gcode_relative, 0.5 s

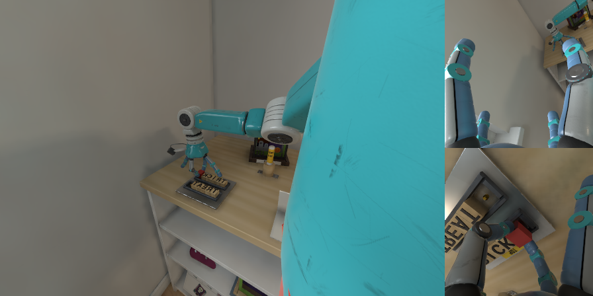R 456 -466 39, -8 -2 -100, 5 -100 2, 22, tips 0 -17 124, 89 0 114, 0 18 123, -89 0 114. L 410 290 410, 36 -93 -7, -92 -37 11, 126, tips 0 73 123, 73 0 123, 0 -73 123, -73 0 123. Base. Head -59 25. Camera 123 -79 375, 47 -78 -42, -86 -51 0

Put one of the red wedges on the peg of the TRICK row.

T1 G91 G1 X0.3 Y0.0 Z-5.4 A0.0 B0.0 C0.0 S7.3
